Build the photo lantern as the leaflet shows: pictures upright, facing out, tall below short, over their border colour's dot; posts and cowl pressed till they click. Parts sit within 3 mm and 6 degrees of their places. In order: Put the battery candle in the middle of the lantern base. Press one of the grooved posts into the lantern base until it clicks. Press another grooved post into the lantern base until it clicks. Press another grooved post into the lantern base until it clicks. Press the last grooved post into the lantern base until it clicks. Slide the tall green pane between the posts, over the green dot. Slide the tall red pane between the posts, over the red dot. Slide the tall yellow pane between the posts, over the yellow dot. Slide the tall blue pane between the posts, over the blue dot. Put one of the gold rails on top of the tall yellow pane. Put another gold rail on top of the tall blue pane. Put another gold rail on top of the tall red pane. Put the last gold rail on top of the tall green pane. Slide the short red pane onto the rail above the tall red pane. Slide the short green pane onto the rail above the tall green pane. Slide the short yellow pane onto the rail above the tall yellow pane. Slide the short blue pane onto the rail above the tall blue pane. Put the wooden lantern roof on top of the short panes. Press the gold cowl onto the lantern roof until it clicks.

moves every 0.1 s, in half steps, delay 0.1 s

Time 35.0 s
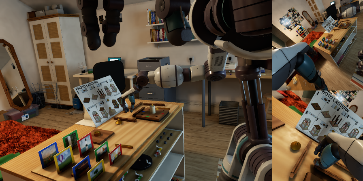C515 R478625595499600499412500547012t521542653i533574654m509575654e614561562 L499499315500600500559500419119t522514652i530370654m506370654e613474256

R500524500
R500524500
R500518500502500498500
R500510500
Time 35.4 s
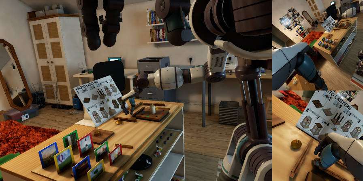C515 R478630596499600499412500547012t521541653i533574654m509575654e613563560 L499499315500600500558500419119t522514652i530370654m506370654e613474256

hold
hold
hold
R500502500
R500506500
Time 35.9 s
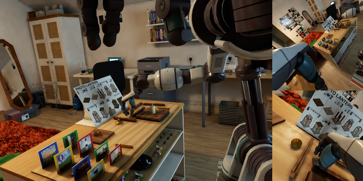C515 R478631596500600500412500547012t521541653i533574654m509575654e613563560 L499499315500600500559500419119t522514652i530370654m506370654e613474256

R500510500
R500508500
R500508500
R500508500
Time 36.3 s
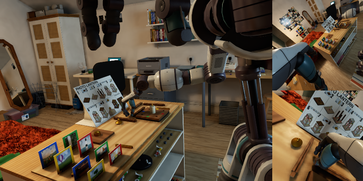C515 R478633596500600500412500547012t521541653i533574654m509575654e613564560 L499499315500600500558500419119t522514652i530370654m506370654e613474256

R500508498
R500506500
R500508500
R500508500
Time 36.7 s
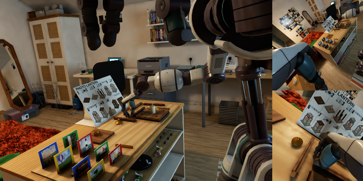C515 R478634596500600500412500547012t521541653i533574654m509575654e613564559 L499499315500600500558500419119t522514652i530370654m506370654e613474256

R500508500
R500506500
R500508500
R500500500
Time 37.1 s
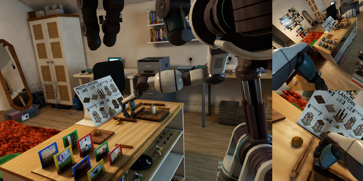C515 R478635596500600500412500547012t521541653i533574654m509575654e612565559 L499499315500600500559501419119t522514652i530370654m506370654e613474256

hold
hold
hold
hold
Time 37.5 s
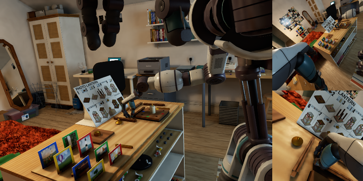C515 R478635596500600500412500547012t521541653i533574654m509575654e612565559 L499499316500600500558500419119t522514652i530370654m506370654e613474256

hold
hold
hold
R500500498
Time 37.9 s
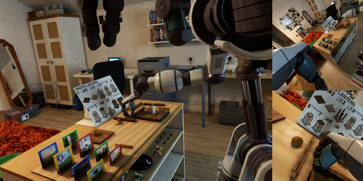C515 R478635596500600500412500547012t521541653i533574654m509575654e612565559 L499499315500600500558500419119t522514652i530370654m506370654e613474256

R500498498500498502500
hold
hold
R503500504
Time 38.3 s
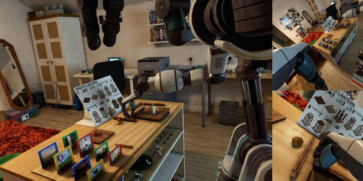C515 R478635595499600500411499546012t521541653i533574654m509575654e613565559 L499499315500600500558500419119t522514652i530370654m506370654e613474256

R508500513
R515500526
R519500537
R521500541
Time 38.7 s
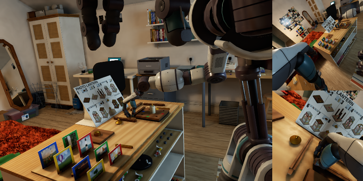C515 R480635599499600500411499546012t521541653i533574654m509575654e614563560 L499499315500600500558501419119t522514652i530370654m506370654e613474256

R521500541
R516500532
R511500522
R507500511
